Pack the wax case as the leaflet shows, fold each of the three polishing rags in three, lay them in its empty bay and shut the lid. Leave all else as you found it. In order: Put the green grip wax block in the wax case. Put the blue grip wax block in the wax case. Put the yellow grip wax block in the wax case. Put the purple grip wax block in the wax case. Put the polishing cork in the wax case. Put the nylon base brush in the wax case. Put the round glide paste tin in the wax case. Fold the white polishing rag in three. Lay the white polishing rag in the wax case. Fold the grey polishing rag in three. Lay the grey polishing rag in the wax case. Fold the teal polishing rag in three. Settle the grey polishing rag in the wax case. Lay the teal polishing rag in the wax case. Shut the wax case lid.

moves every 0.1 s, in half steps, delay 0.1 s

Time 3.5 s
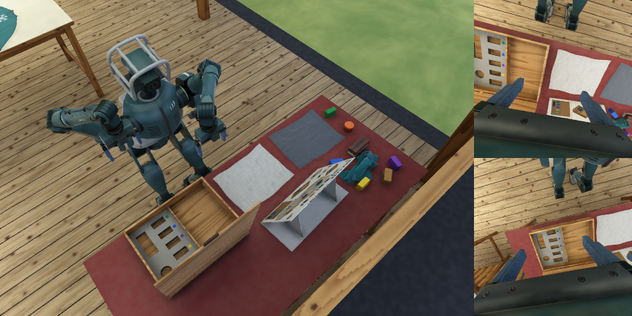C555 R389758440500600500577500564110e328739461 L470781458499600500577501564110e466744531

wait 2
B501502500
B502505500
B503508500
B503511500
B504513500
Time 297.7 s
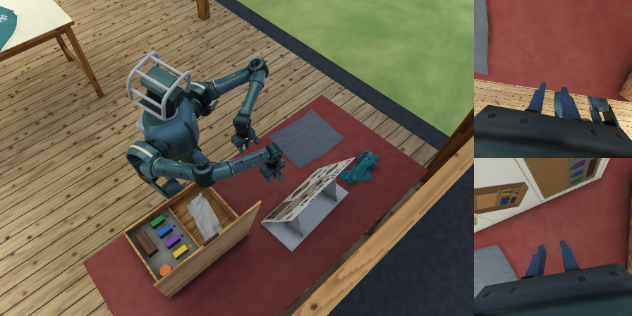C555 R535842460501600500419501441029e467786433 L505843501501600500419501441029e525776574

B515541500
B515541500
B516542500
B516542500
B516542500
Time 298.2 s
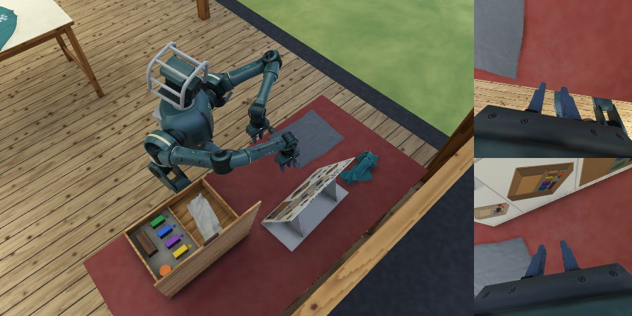C555 R553842474501600500419501441029e485786448 L523843516501600500419501441029e543776589

B515542500
B515542500
B515542500
B516542500
B516541500
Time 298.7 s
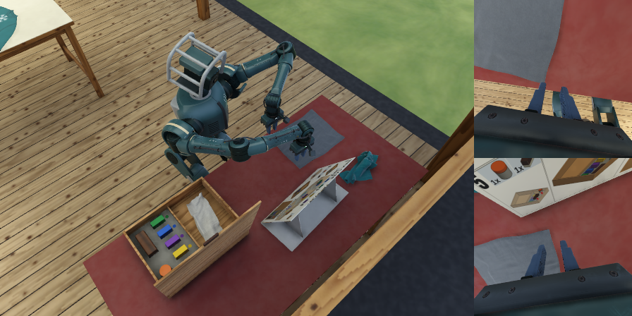C555 R571842489501600500419501441029e503786463 L541843531501600500419501441029e561776604

B515540500
B515540500
B515540500
B514539500
B514537500
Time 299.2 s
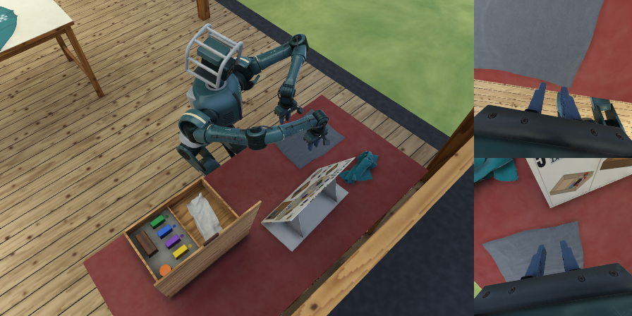C555 R589842504500600500419501441029e520786477 L558843545501600500419501441029e578776618

B513536500
B513535500
B512534500
B512533500
B512531500
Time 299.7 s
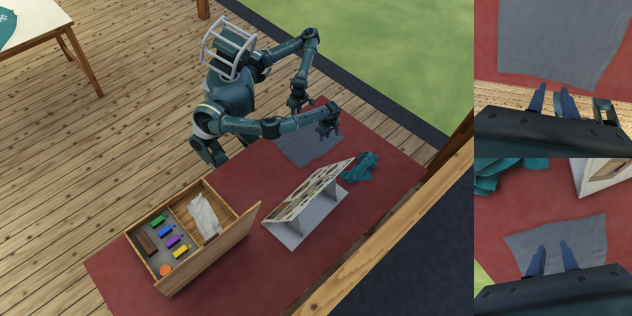C555 R602842515500600500419501441029e532786487 L572843557501600500419501441029e590776628

B511529500
B510528500
B510527500
B509524500
B508522500
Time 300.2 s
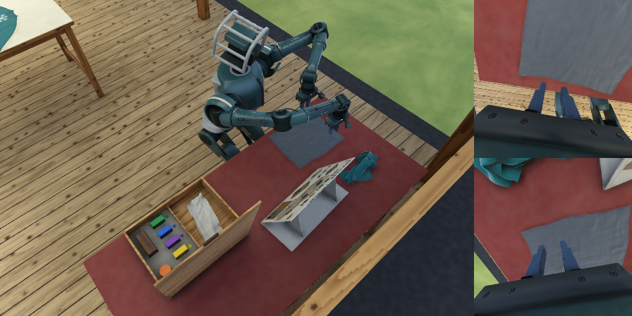C555 R616842527501600500419501441029e547786499 L586843568501600500419501441029e605776640

B508520500
B507519500
B506517500
B505515500
B505512500
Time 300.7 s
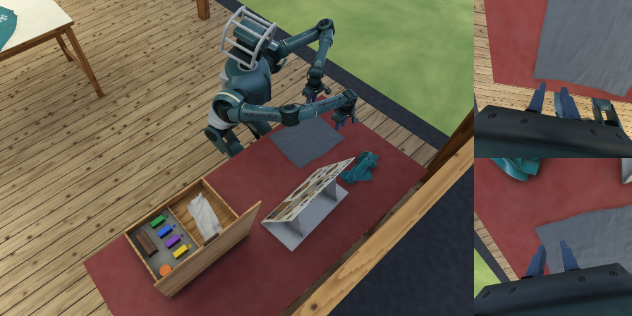C555 R624842533500600500419501441029e554786504 L593843574501600500419501441029e612776646

B504510500
B503508500
B502506500
hold
hold
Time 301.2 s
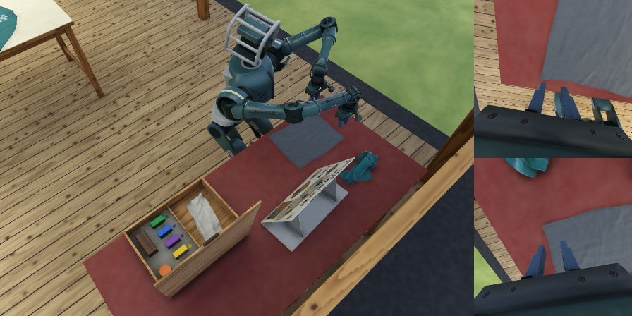C555 R628842536500600500419501441029e558786508 L597843578501600500419501441029e616776649

hold
R500510500 L501510503
R504524501 L503524505
R506540502 L504540508
R505548504 L505550510
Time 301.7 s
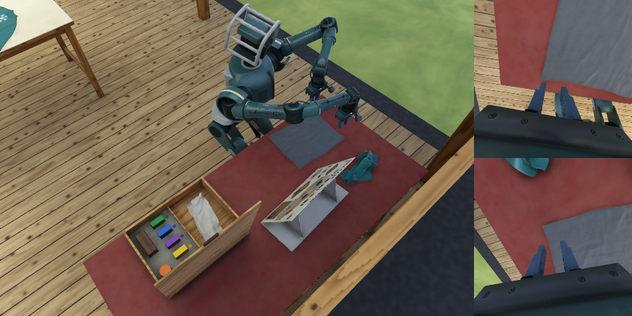C555 R628845536501600500419501441029e559789508 L598846578501600500419501441029e617778649

R505554504 L505554512499500502500
R505556504 L505554512
R503556503 L505556510
R504554501e508524509 L504554508
R502548501 L503548503e506520494
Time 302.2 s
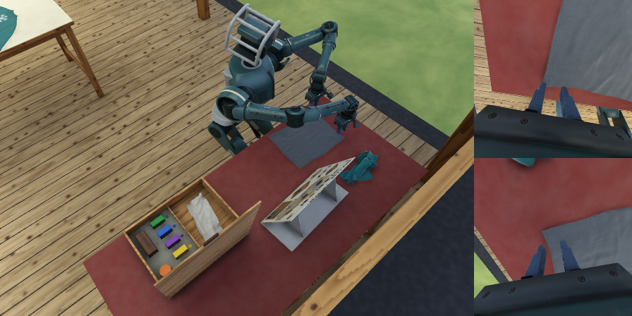C555 R630858537500600501419501441029e560795509 L599859581500600500419500441029e618784650

R500540500 L500540500e506512494
R500530500500502500500 L500530500e504508493
R500522500 L500522500
hold
R500502500
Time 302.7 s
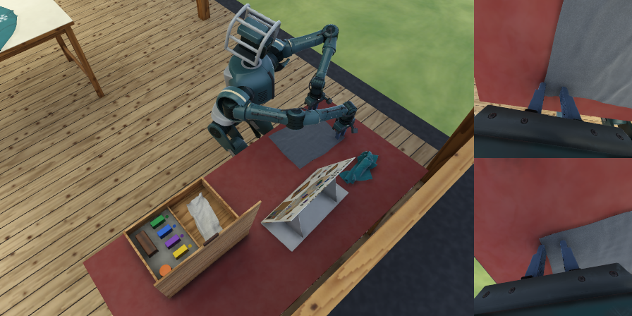C555 R630868537500600500419500442029e561800510 L599869582500600500419500441029e620789649

hold
L500500500
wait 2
R500504500 L500504500
R500512500 L498510499
R500516500 L498514499
R500512500 L497510501
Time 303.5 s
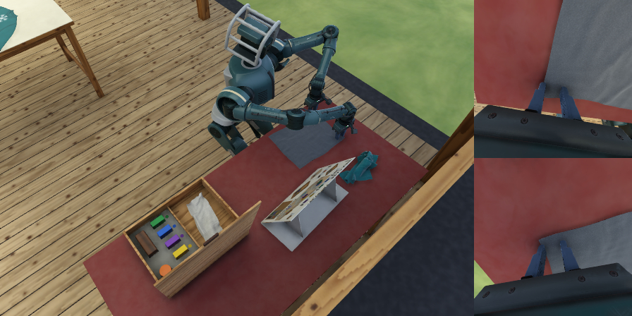C555 R630869537500600500419501442029e561800510 L599870582500600500419500441029e620789648

R500510500 L499508502
hold
L500506500
R500508500
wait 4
R500508500500498500495 L500506500500500500496
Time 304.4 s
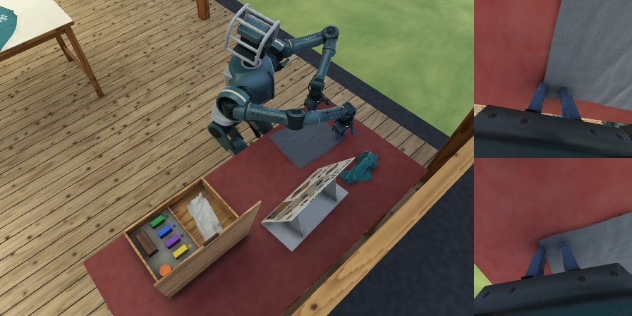C555 R630869537500600500419500442029e561801510 L599871581500600500419500441029e620789648

R498508499 L498506499
R496508499500500500492 L498504499500500500492
L496506499
R496506499501500503496 L496506499500500500497
R497508497
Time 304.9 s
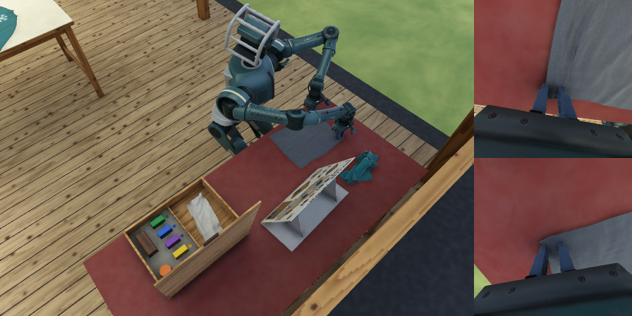C555 R629869537500600500419500441017e561801510 L598870581501600500419500441017e620789648

R497508497500500500495 L496506499500500500494
R495508496
R495508496500500500497 L496506499502500501497
R495508496 L496506499
R495508494499500502497 L496506499501500503497
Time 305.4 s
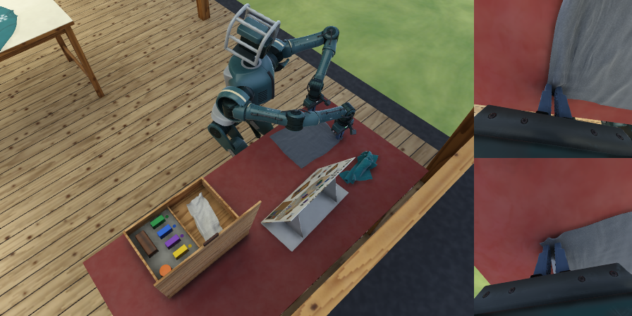C555 R629869537501600500419501441009e560800508 L598870580501600500419501441008e620789646

L494506498
R495506496499500502497 L496506499500500500497
R495508494 L496506499
L496506501
hold
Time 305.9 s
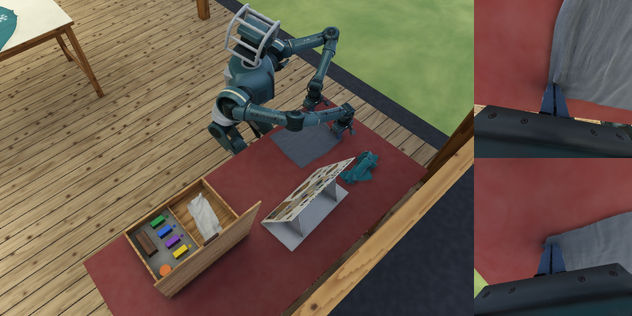C555 R628869536500600500419500441002e560800507 L597870580501600500419501441002e620789646

hold
L497506501
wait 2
R494494494 L494492498501502503500
R487480489 L487478494503502505500
R482470484 L481470488
R476472482 L476472484
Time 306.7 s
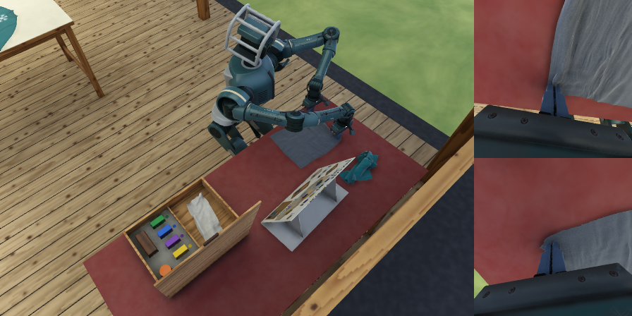C555 R627867535500600500419500441002e559799505 L596869579499600500419500442002e620789645

R475474480 L472474483
R473474479 L471474480500500500500
R473472479 L472474481
R473474479 L472476481
R475474480e475474471 L472476481
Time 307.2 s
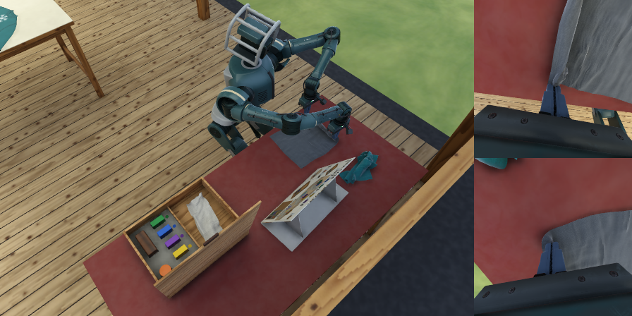C555 R620860530500600500419500441002e554793497 L589861574499600500419500442002e620784639

R473474479e477474474 L472474481
R473470479e475476473 L472470481
R471466478e473476473 L471468480
R473464479 L471466480
R471464478 L471466480
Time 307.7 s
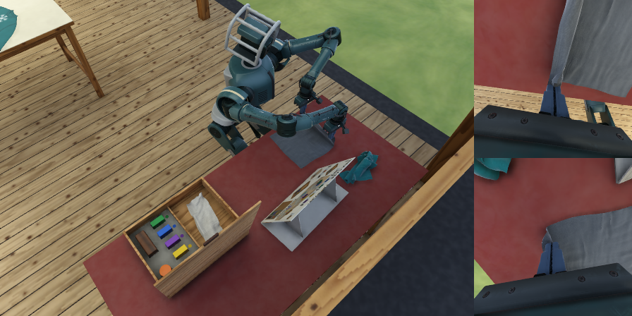C555 R613853525500600500419500441002e547787489 L582854569499600500419500442002e619780631

R471466478 L471466480
R472464476 L471466480
R472464476 L471466480
R474464477 L471466480
R471466478 L471466480e482472471
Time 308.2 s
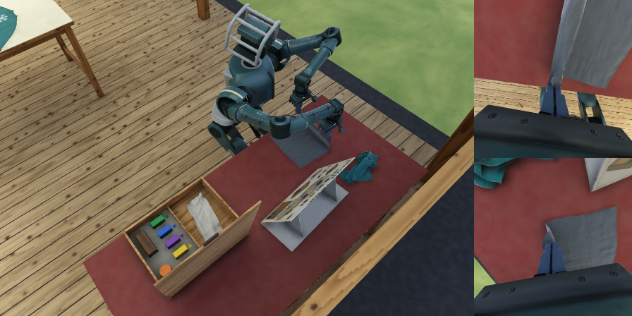C555 R605843519500600500419500441002e540782483 L574844564499600500419499441002e616774624

R472464476 L471466480
R472464476e467478483 L469466480
R472464476e467480483 L471466480
R472466476e467482483 L471466480
R472464476 L471466478
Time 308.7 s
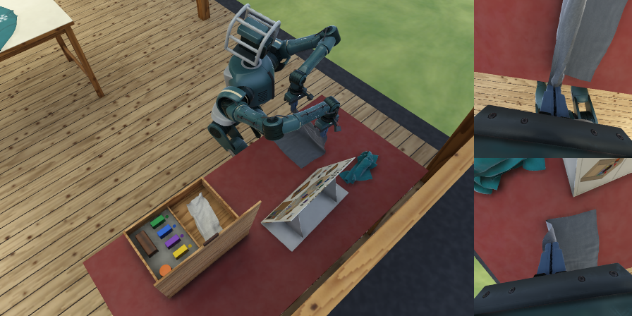C555 R597834514500600500419500441002e532777478 L566835558499600500419499442002e611768617

R473464479 L471468480
R474464477 L471466480
R472466476 L471466480
R474466477 L472468481
R483478486 L483480488
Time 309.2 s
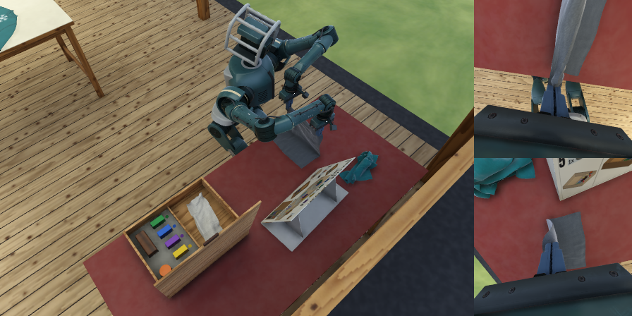C555 R590825508500600500419500441002e523774474 L559826553499600500419499442002e606763610

hold
R503500499500500500500
hold
hold
hold
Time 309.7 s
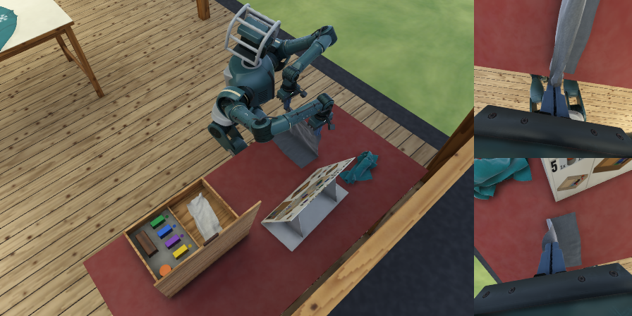C555 R588823507500600500419500441002e521773473 L557823551499600500419499442002e604761608

hold
hold
hold
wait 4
R490512491 L488514492
R480526483 L478528485
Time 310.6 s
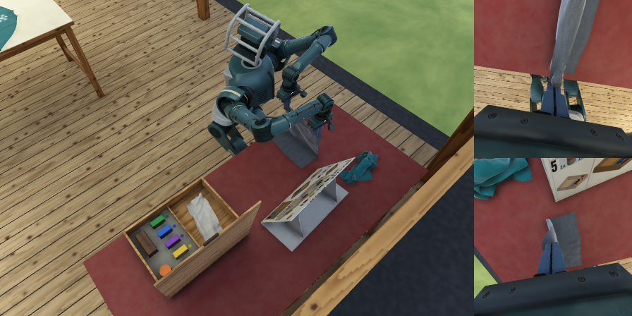C555 R588823507500600500419500441002e521773473 L557823551499600500419499442002e604761608

R474534477e470508482 L471536480503500499500
R474534477e470510482 L472534481
R476532478 L472534481500500500500
R474532477 L473534479
R474534477 L472536481
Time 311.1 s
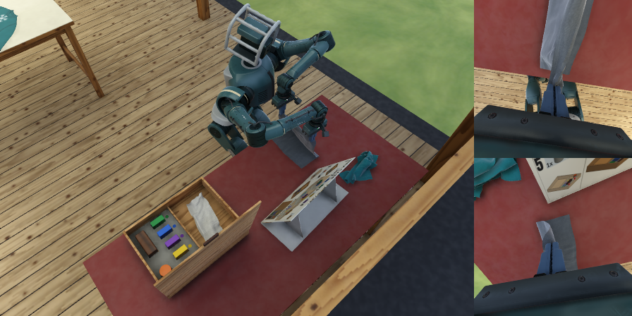C555 R581830502500600500419500441002e514776468 L550831546500600501419500441002e600763599

R474534477 L472536481
R475532480 L472534481
R475532480 L472534481
R474534477 L472536481
R474534477 L472536481500500500500
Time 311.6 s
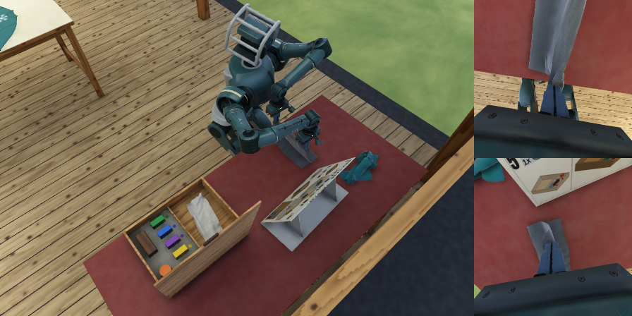C555 R574838497500600500419500441002e507781464 L543840541500600501419500441002e596766590

R474534477 L472534481
R474532477e469512490 L471534480
R474534477 L471534480
R479532481 L476534482
R496530492 L495530496
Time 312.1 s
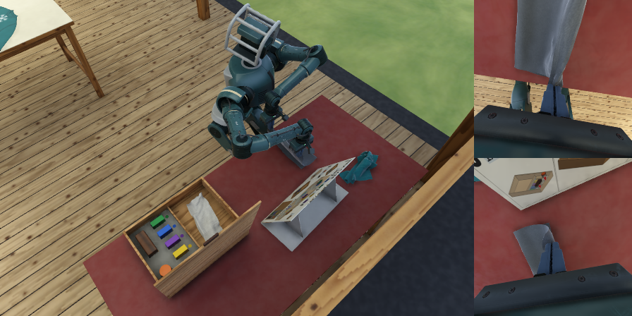C555 R567847492500600501419500441002e499785461 L536848536500600501419501441002e589769581

R515526507 L513526511
R526522517 L524522518
R528522517 L526524519
R526522517 L525524520
R526522517501502498500 L526522519501500498500
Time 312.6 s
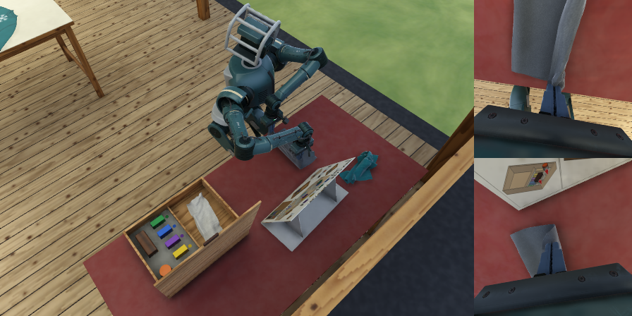C555 R570853493500600500419500441002e503788461 L538855537500600500419500441002e591772581

R526520517502502492500 L526522519504500493500
R526520517509500486500 L524522518510500488500
R524522516512500483500 L524522518513500485500
R523522514512500483500 L526522519513500485500
R525520514511500485500e495512496 L526522519511500485500
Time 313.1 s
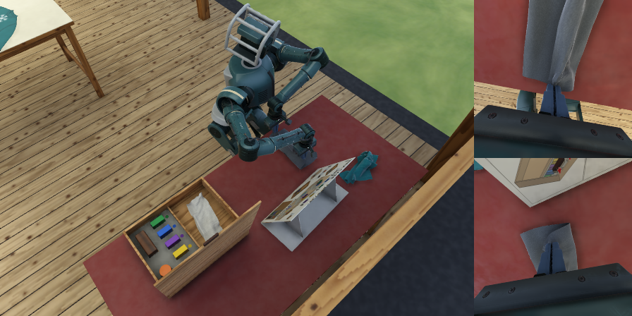C555 R576859498507600506419509442002e506791461 L544860541507600506420509441002e592772581

R524520516511500485500e497514497 L526522519511500485500
R528528519509500484500e504516499 L527528521511500485500
R528534519509500486500 L529534522511500487500
R519524512 L518524516
L508510507
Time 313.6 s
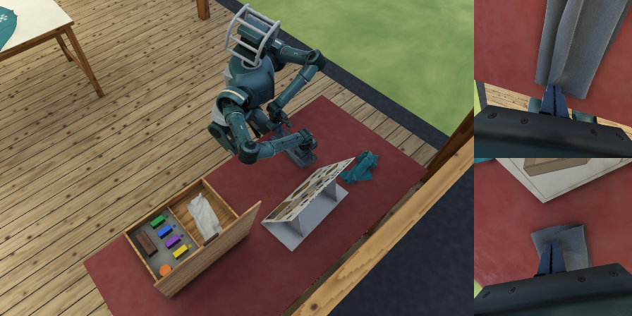C555 R582866503520597515421525444002e506795461 L551867546520597515422525443002e588773578

hold
hold
R503502499497500501510 L501500503499500502510
R504500501497500503513 L503500503497500503513
R505500504496500505500 L507500504496500505500
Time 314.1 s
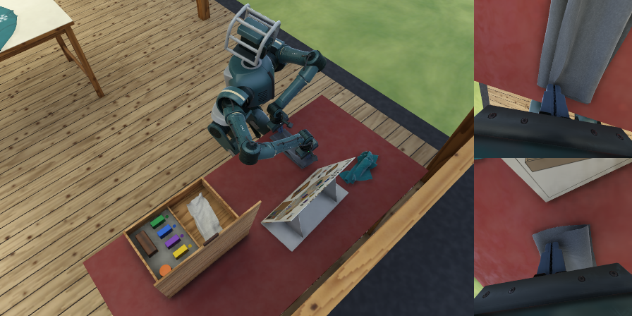C555 R584867503520597515422525443007e508795461 L552868547520597515422525443011e589774579

R503502503496500505511 L507500504496500505508
R503502505496500505500 L505500504496500505500
R503500505496500505507 L505500504496500505507
R505500504496500505500 L505500504496502505500
R505500504497500503500 L505500504496502505500
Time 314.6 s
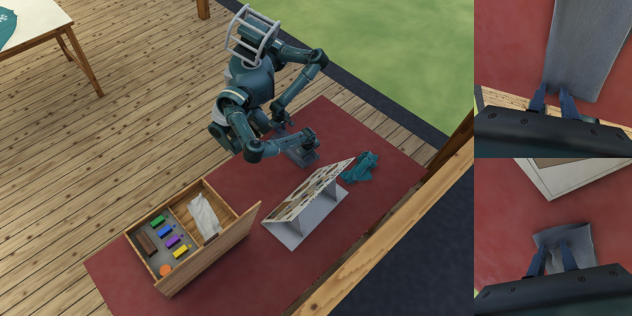C555 R584867504516598512420520443030e512795462 L553868548516598512421520442030e592773581

hold
L502500501
hold
R500500500499500502500
hold
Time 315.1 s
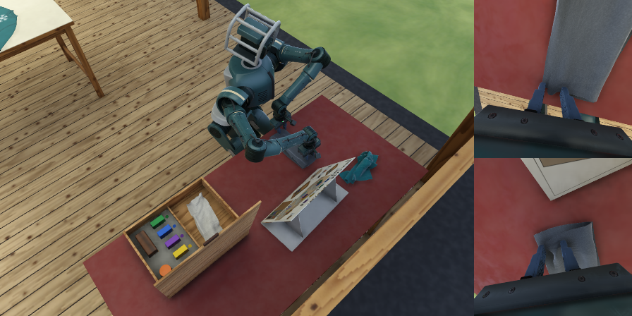C555 R585867505514598510420518443030e514794463 L554868549514598510420518443030e594773583

hold
R502496501497500503503 L500494500496500505503
R502490501493498508507 L501490498493498510507
R504484501489498513500 L503484499489498515500
R503480503488500517504 L503480497486500517505
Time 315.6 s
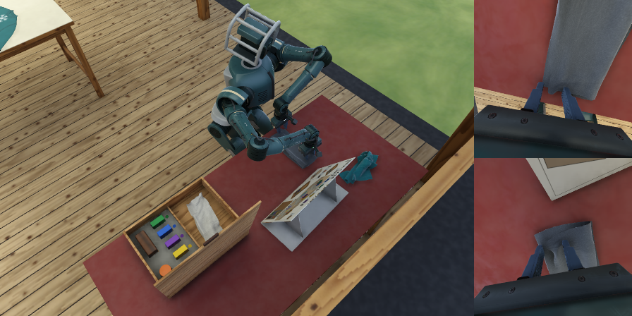C555 R585865505509599506420510441037e517792465 L554866548508600506420510441037e598773587

R501482504489500515500 L505480491489500515500
R500486506493500510504 L508486488493500510503
R496490505496500505500 L509492484
R496494507 L509494484499500502500
R496496507 L506496487
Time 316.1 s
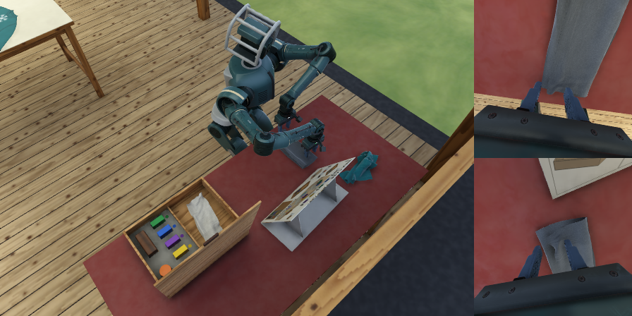C555 R585861506501600500419500441045e522790468 L556863546500600500419500441045e603773593

L504498493
R499500502 L501500496
L501500498
hold
hold
R498504499 L501504498
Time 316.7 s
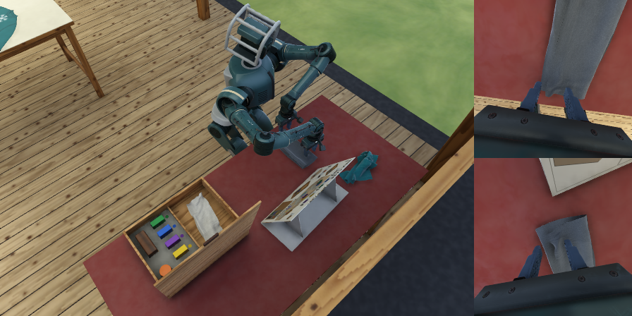C555 R585861507501600500419500441045e523789468 L557862544500600500419500441045e603774593

R498508499 L501508496
R498514499 L500514494
R498518499 L500518494
R499518497 L500518494
R499514497 L500514494
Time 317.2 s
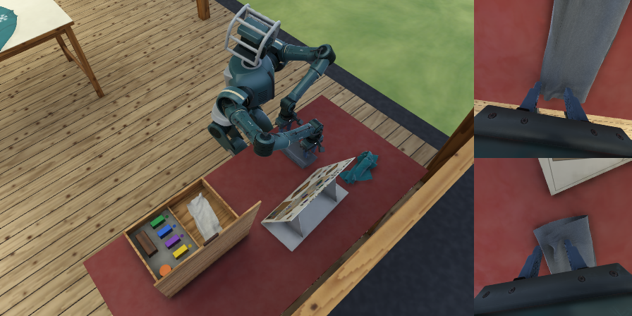C555 R584864506500600500419500441045e523791467 L557866543500600500419500441045e603776591

R498510499500502500500 L499510496
R498508499 L501508498
R500504500
hold
hold
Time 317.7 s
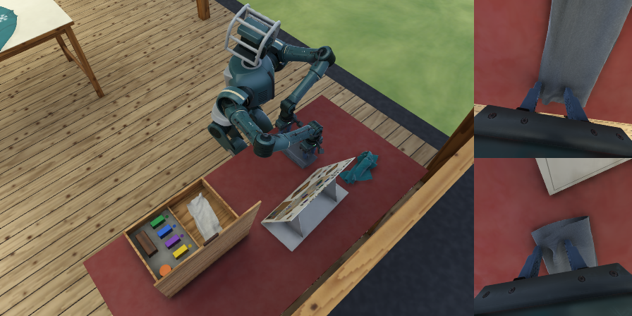C555 R584866506500600500419500442045e523792467 L557868542500600500419500441045e602777590

hold
R498506499499500502500 L498504499
R498514499499500504500 L499512497497500501500
R499520497497500503500 L499518497497500503500
R499516497 L498514499
R498512499 L498508499
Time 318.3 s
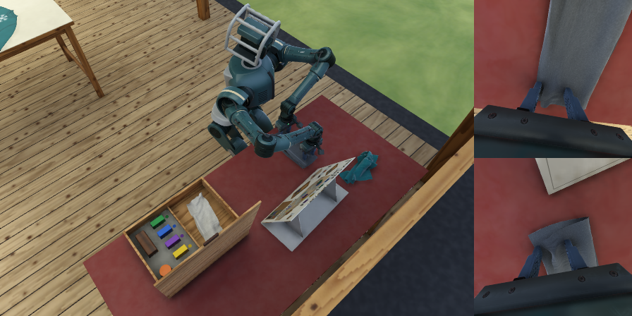C555 R584869506499600499419498442045e524793468 L557870542499600499419498441045e603778590

R498512499 L500508500
L500508500
R498510499
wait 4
R498508499501500503495 L500506500500500500496
hold
R498510499
